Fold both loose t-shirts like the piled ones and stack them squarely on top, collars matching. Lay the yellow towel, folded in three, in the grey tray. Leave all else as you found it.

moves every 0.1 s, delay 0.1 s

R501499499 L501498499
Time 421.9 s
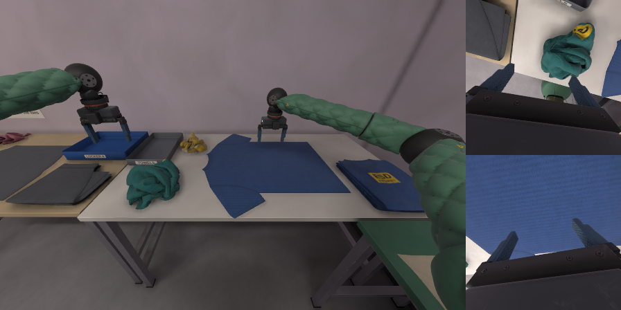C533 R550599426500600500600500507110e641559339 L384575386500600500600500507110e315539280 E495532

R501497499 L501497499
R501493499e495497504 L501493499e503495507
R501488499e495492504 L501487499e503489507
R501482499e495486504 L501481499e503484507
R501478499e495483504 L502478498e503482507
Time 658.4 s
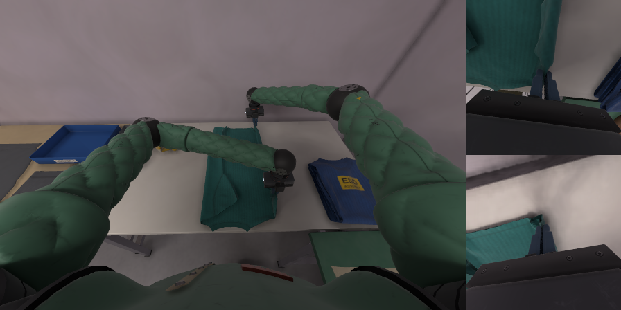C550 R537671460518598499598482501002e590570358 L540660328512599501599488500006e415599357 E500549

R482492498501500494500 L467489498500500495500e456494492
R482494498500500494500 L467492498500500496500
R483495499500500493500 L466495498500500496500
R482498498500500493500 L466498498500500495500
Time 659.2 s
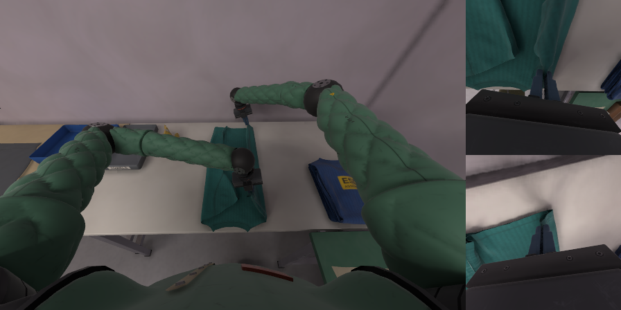C550 R524671460535594500594465500002e571569362 L515659329525597501597475500006e379598345 E500549

R486506498500500494500 L473514498500500495500e461505475
R488508498500500494500 L475517499500500495500
R489508497501500493500 L478518498500500495495
R491509497501500493500 L481521499500500495500
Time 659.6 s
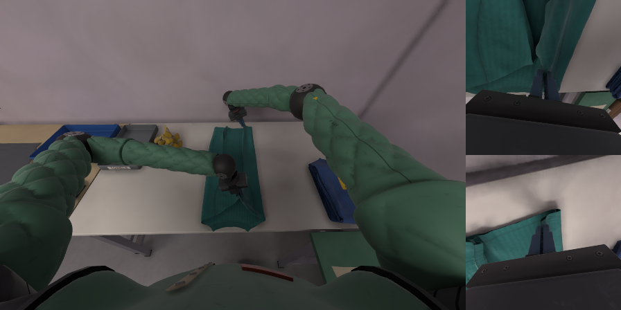C550 R519674460544590499590456500002e560573362 L505666329532595501595468500006e363600335 E500549

R492510498500500494500 L484522498500500496500
R494511498500500494500 L486524499500500496500
R495511497500500494500 L489523498500500496500e483507482
R498506498 L494514499501500497500e490502490
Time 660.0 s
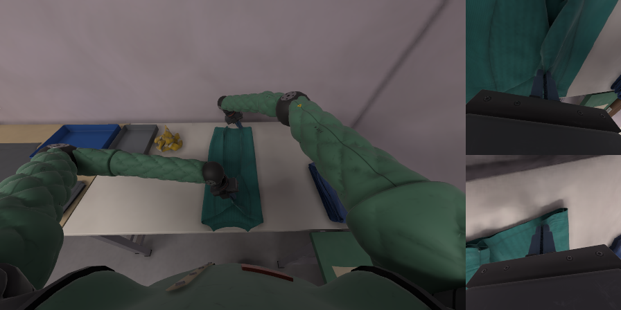C550 R515680460552586499586448500002e550579361 L498676329537593500593463500004e355604326 E500549

Le496501496
hold
hold
hold
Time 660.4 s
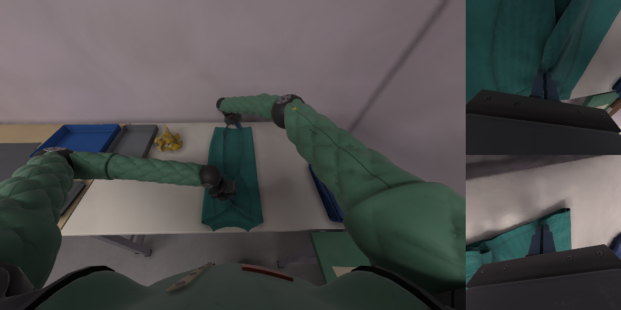C550 R515680460552585499585448500002e548580361 L498678329539592501592461500004e354605325 E500549

hold
L501499499
L502499499
hold
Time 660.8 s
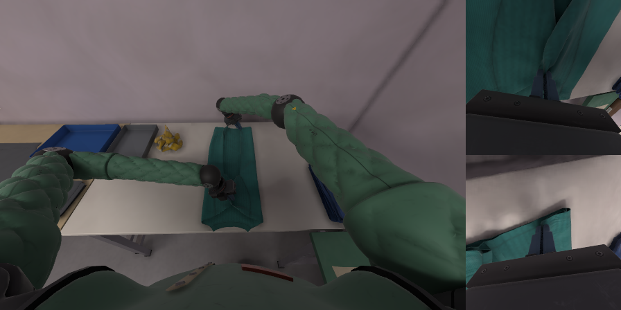C550 R515680460552585499585448500002e548580361 L498678329539592501592461500004e354605325 E500549

hold
hold
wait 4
R494496498 L495499499
R487495497500500500508 L490500499500500501510
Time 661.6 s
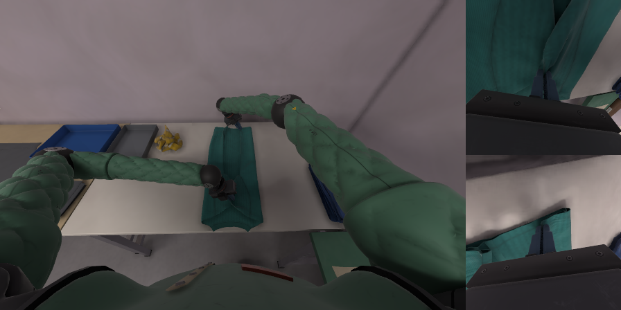C550 R515680460552585499585448500002e547581361 L498678329539592501592461500004e353605325 E500549

R488495497500499503500 L491499499500500505500
R497496498501500506518 L497498498499501510524
R503496499501500508500 L502497499499501513500
R502498499500500509510 L502498499499500514514e524491524
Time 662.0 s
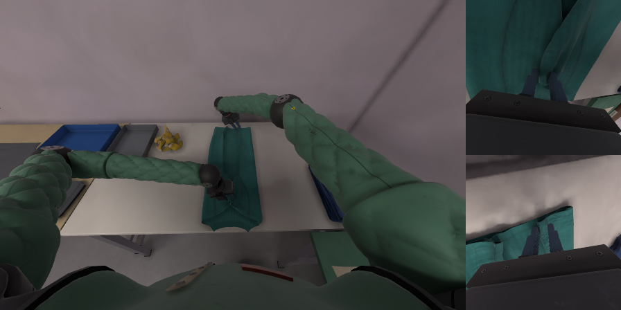C550 R511679460546589500589454500020e551579361 L495678329528596500596472500028e358603329 E500549

R500497499500500510500 L500497499500500514500
R499496498500500509510e501504499 L498497498500500514514
R499495498500500509500 L498497498500500514500
R498496498500500509500 L499498498499500514500
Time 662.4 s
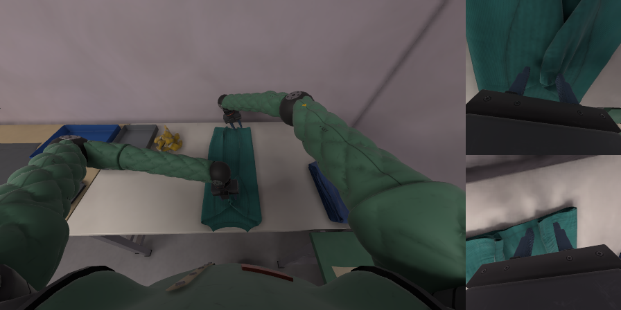C550 R510679460536593500593464500040e557576362 L494677329510599500599490500056e367600337 E500549

R497501498500500508500 L501506499499500509500
R497504499500500507500 L501513500500500504496
R493503498500500507500 L495511499
R491499498500500506500 L490503499500500500492
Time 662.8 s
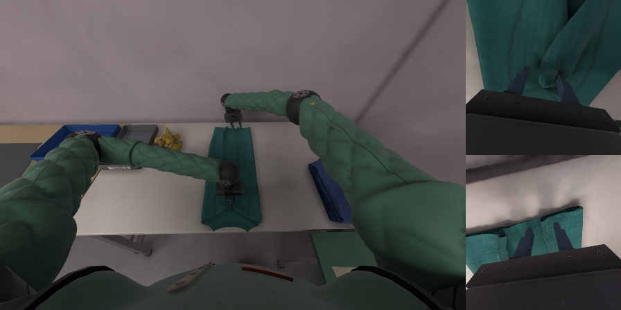C550 R508680460524597500597476500040e561578361 L493681329500600499600500500052e371601339 E500549

R490498498500500505500 L488499498
R490498498500500505500 L489498498500500500496
R491499498500500505500 L489499499e489495495
R492499498500500506500 L489499499500500500496e489494495
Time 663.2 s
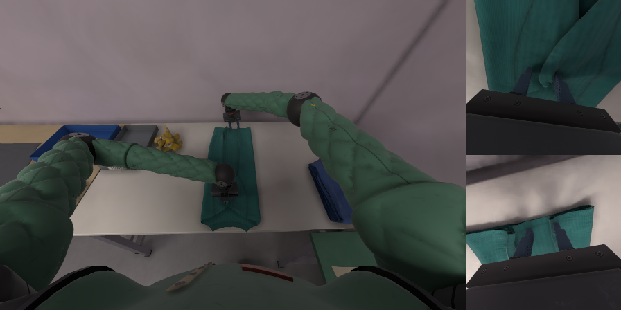C550 R504680460517599500599483500040e562579361 L488681329500600499600500500044e366600337 E500549

R492499498500500506500 L489499499e488495494
R492496498500500505500 L489496499e488494494
R494485498500500506500 L491484499e489490496
R498473499500500507500 L493471499e490483499
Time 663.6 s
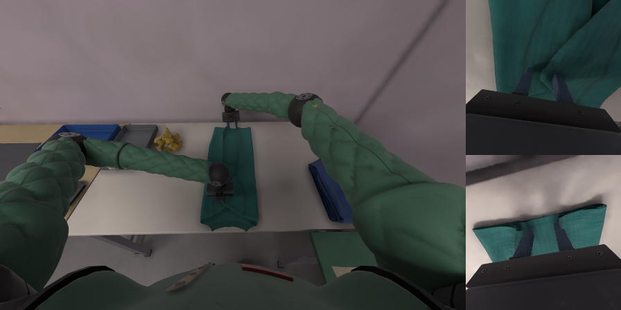C550 R500679459510599500599490500040e564579361 L484680329500600499600500500040e361597335 E500549

R502467499500500507500 L495464499e491480501
R501469498500500506500e506492501 L496466499e492481500
R501479499500500504500e497497500 L498479498
hold
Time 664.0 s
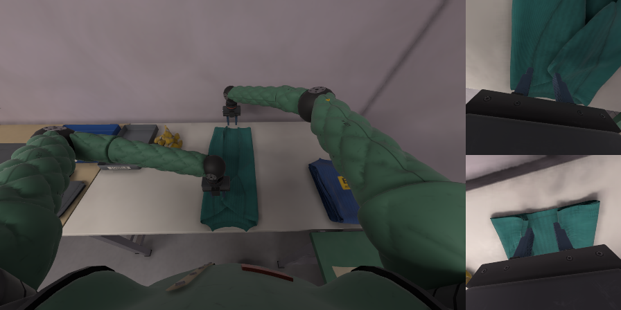C550 R500667460501600500600499500040e572572362 L481666329500600500600500500040e358589335 E500549

hold
R500499499
L501498499
hold
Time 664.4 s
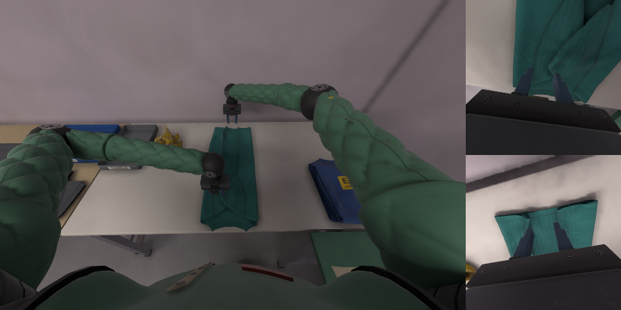C550 R500667460501600500600499500040e572572361 L481666329500600499600500500040e358589335 E500549

R502497497
R503497497
hold
hold
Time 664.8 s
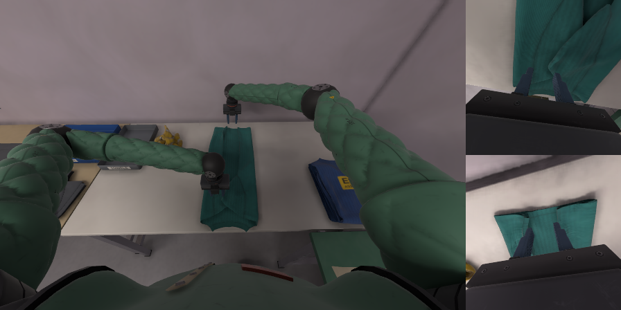C550 R500667459501600500600499500040e573572361 L481666329500600499600500500040e358589335 E500549

hold
R508496497500506501500 L495496518500507500500
R516494495501513501500 L489492537501513500500
R522492495501516500500 L486489548501516500500e489477498
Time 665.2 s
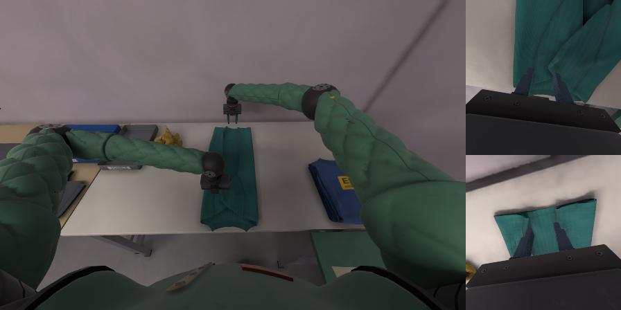C550 R502666459500600500600500495040e577571361 L480665334500600499600500493040e356586335 E500549

R520492494500516500503 L487489547500516500503e492478500
R520492494500516500500 L486489548500516500500e495479501
R519493494500516500500 L486489546501516501500
R520493495500516500500 L486489546501516500500
